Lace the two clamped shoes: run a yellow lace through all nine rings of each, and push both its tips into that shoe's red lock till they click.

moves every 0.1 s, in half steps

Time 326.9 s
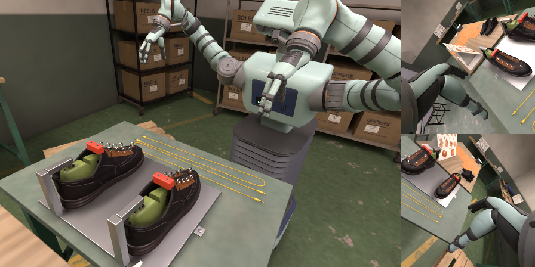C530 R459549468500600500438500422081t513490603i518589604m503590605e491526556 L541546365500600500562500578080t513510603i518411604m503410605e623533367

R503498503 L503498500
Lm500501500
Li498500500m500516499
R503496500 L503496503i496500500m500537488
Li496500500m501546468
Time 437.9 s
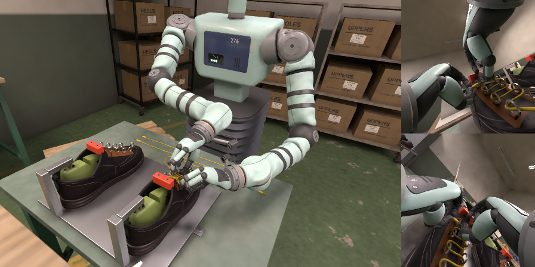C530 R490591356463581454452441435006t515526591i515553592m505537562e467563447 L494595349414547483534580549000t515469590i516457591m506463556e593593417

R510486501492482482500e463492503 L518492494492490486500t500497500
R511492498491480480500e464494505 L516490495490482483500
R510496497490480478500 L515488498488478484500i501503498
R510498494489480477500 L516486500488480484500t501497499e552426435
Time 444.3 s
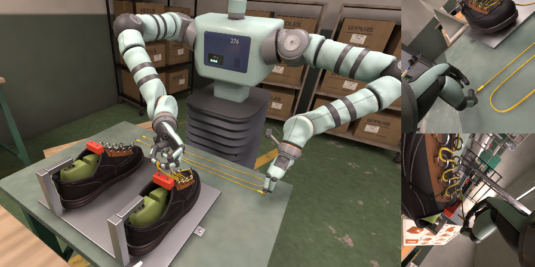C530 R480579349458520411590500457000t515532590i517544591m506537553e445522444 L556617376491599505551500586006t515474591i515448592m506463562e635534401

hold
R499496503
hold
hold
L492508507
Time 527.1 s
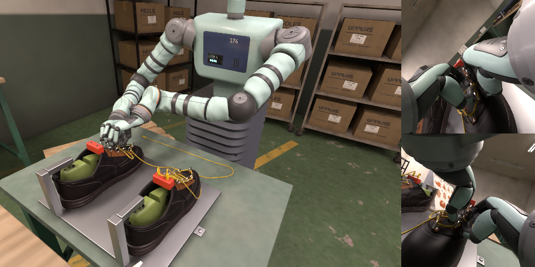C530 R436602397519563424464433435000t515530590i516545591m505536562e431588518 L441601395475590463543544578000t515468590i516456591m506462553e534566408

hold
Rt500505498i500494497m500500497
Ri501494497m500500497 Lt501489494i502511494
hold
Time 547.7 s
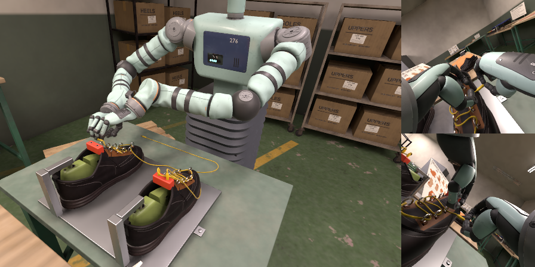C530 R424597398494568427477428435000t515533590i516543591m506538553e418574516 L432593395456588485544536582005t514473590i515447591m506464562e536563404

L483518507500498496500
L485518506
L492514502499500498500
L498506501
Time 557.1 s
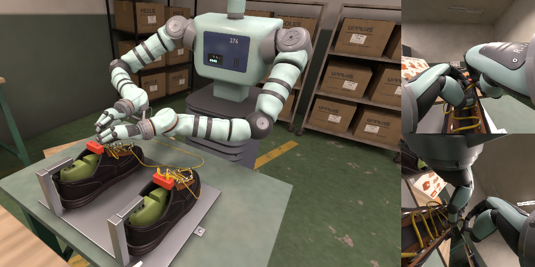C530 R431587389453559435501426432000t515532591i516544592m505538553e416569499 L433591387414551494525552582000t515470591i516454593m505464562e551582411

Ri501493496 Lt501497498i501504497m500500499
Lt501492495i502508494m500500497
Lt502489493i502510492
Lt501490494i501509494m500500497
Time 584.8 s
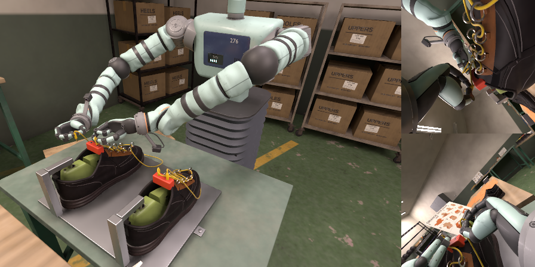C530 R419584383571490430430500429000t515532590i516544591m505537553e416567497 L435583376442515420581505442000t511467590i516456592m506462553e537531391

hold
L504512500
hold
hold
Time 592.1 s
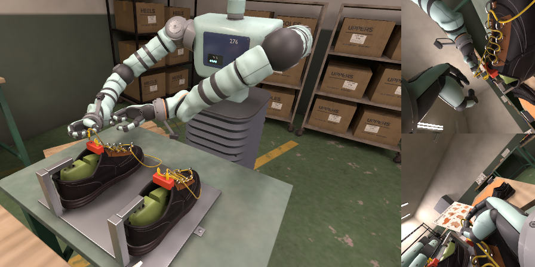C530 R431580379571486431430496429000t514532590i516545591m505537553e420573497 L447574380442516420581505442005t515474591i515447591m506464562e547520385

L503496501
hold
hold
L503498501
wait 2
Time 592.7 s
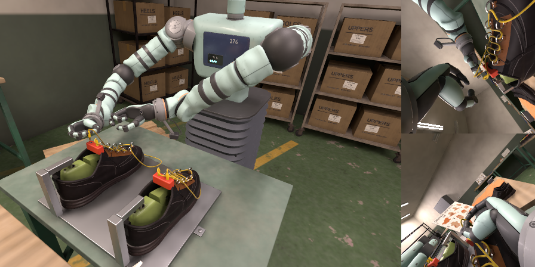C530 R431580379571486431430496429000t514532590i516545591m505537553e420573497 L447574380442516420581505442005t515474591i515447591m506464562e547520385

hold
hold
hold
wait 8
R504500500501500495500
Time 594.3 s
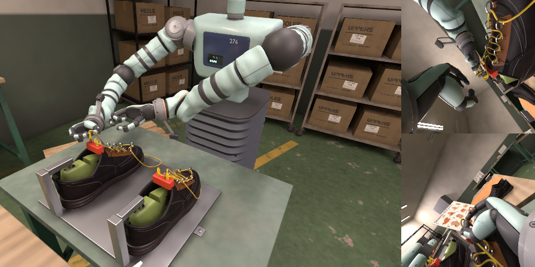C530 R431581379570483431430501429000t514532590i516545591m505537553e420574497 L447574380442516420581505442005t515474591i515447591m506464562e547520385

R503504501
R503504501
R503504501t502510495i502490494
Rt501507497i501493496
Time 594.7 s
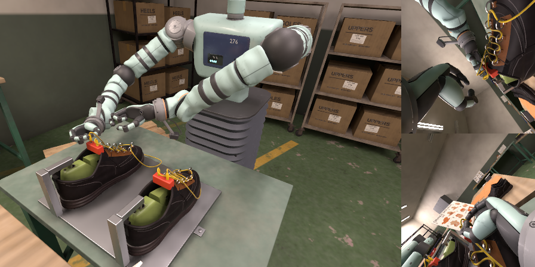C530 R431582379570483431430502429000t515532590i516544591m505537553e421574496 L447574380442516420581505442005t515474591i515447591m506464562e547520385

hold
Rt501509496i502491495
Rt501510495i502490494
R504500502t502515490i503485489
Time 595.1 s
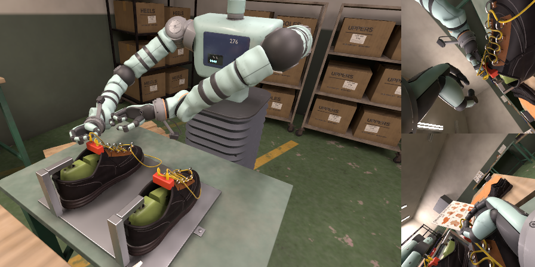C530 R431582379570483431430502429000t515532590i516544592m505537553e421574496 L447574380442516420581505442005t515474591i515447591m506464562e547520385

R504504502t504522484i505479482
R503506501t504523483
R503506501
R503508501i505479481
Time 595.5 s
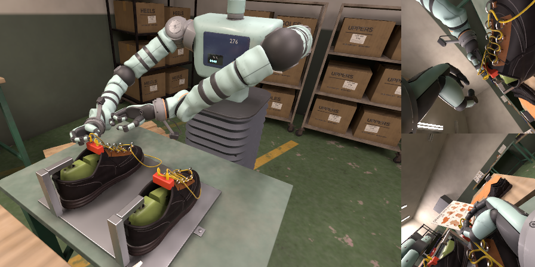C530 R431583379570483431430501428000t515533590i516544592m505537553e421575496 L447574380442516420581505442005t515474591i515447591m506464562e547520385

R503510501
R503512501
R503510501
R504510502
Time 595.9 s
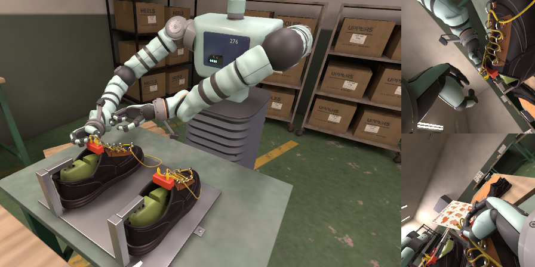C530 R431585379570483431430501428000t516533590i516544592m505537553e421575495 L447574380442516420581505442005t515474591i515447591m506464562e547520385

hold
hold
hold
R503502501t501514492i502486491 L521494492502500503500t499506500i499494500
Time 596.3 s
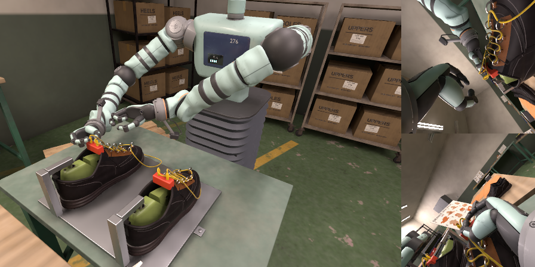C530 R431585379570483431430501428000t516533590i516544592m505537553e421575495 L448574380442516420581506442006t515474591i515447591m506464562e547520385

R503496501t500501499i500498499 L545492481504500507500t499511500i499489500
R504492500t500499500i500501500 L568490470505500513500t499512500i499488500e567506475
R504490502t500499500i499502500 L586488464507500517500t499508501e584506474
R494492513t500498500i500502500 L593486465510500517500t499504500e591506477
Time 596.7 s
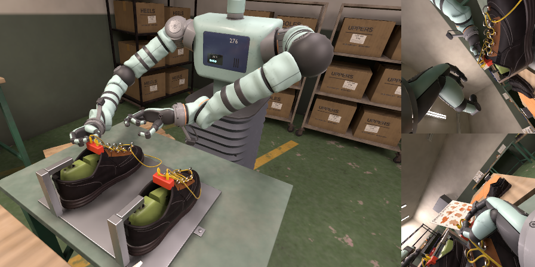C530 R431584379570483431430502429000t516531591i516546592m505537553e421574496 L460572374440514421580515442023t514485591i514435591m506464562e561521380

R481494527t501497500i500503500 L594486464510500517500e592508483
R475490540t500495500i500506500m500499503 L593486465507500517500e592508491
R476482551t499499500i499503500m500500505e484490544 L590486464507500517500e591504498
R482472568t499495500i499507500m500500506 L592486463510500517500e590504503
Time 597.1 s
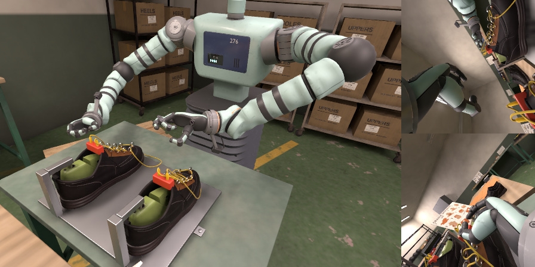C530 R426582389570483431430502429004t515528591i515551592m505537556e418572504 L483570365439513422577530444025t513487591i514434591m506464562e582522378

R487462581t498491500i498511499m500500505 L592486463510500517500e581502508
R489458585t498486500i498514499m500500504 L592486463507500517500e577502513
R490460582t499489501m500500503 L592488463507500517500e575502517
R492468562t499494500 L589488462510500517500e567500519
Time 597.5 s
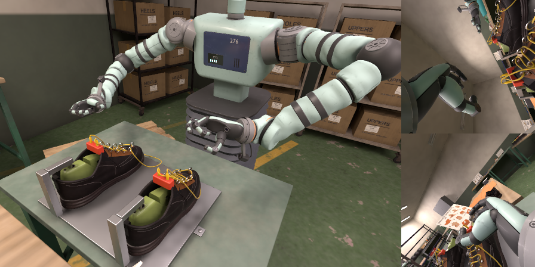C530 R423574405570484430430502429023t514515591i513564591m505537561e414567522 L501567358437510423573542446025t513487591i514434591m506464562e601521381

R495478540 L582488466509500516500e558498520
R498486520 L565492472507498512500e541500515
R500494507 L543494482504498507500
L521496492500500504500
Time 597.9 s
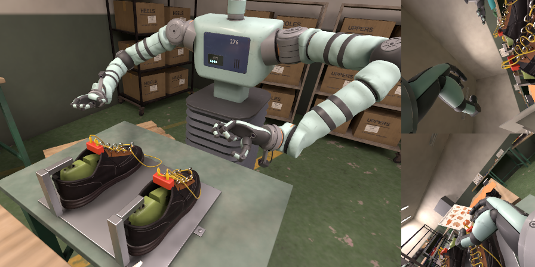C530 R422572410570483431430502429025t513514591i513565591m505537562e413565528 L516566351437509423569552449025t513487591i514434591m506464562e611521384

hold
L499496503500500500500
hold
hold
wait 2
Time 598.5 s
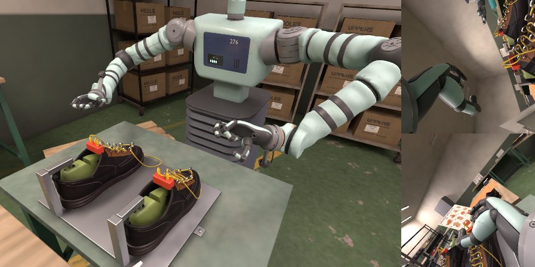C530 R422572410570483431430502429025t513513591i513565591m505537562e413565528 L516565351437509423569552449025t513487591i514434591m506464562e612521385

hold
L499498503
hold
hold
hold
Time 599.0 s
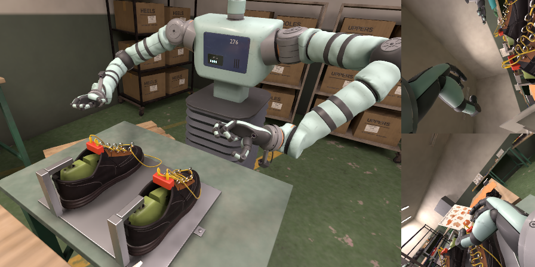C530 R422572410570483431430502429025t513513591i513565591m505537562e413565528 L516566351437509423569552449025t513487591i514434591m506464562e611521384

hold
hold
hold
hold
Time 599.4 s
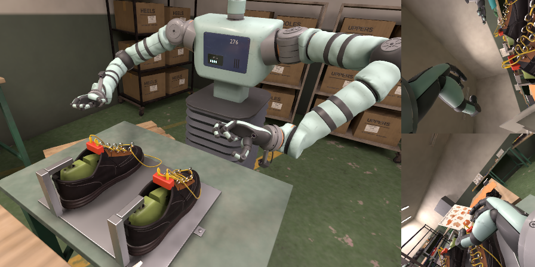C530 R422572410570483431430502429025t513514591i513565591m505537562e413565528 L516566351437509423569552449025t513487591i514434591m506464562e611521384

done
